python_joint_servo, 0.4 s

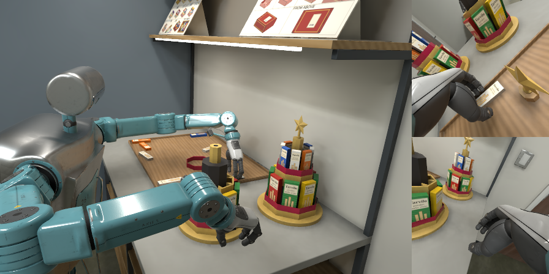R joints 134 63 -111 90 115 -53 11, 608 -299 123, -7 34 -94, 96 28 3, 34, tips 15 22 125, 22 71 126, 4 72 126. L joints 104 33 -77 50 108 -79 -56, 674 241 36, -3 6 -100, -33 94 7, 43, tips 15 -18 124, 21 -76 125, 4 -76 125. Torso joints 160. Base. Camera 511 -876 568, 4 95 -32, 100 -3 3
right.servo_j([2.335, 1.107, -1.935, 1.572, 2.006, -0.928, 0.197])
right.gripper.move(0.034)
right.move_thumb(0.015, 0.022, 0.125)
right.move_index(0.022, 0.071, 0.126)
right.move_middle(0.004, 0.072, 0.126)
left.servo_j([1.816, 0.576, -1.351, 0.868, 1.893, -1.377, -0.971])
left.gripper.move(0.043)
left.move_thumb(0.015, -0.018, 0.124)
left.move_index(0.021, -0.076, 0.125)
left.move_middle(0.004, -0.076, 0.125)
torso.move(0.160)
base.move(0.000, 0.000, 0.000)

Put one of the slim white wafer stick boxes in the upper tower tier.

left.servo_j([1.801, 0.620, -1.342, 0.898, 1.892, -1.384, -0.986])
left.move_middle(0.004, -0.075, 0.125)
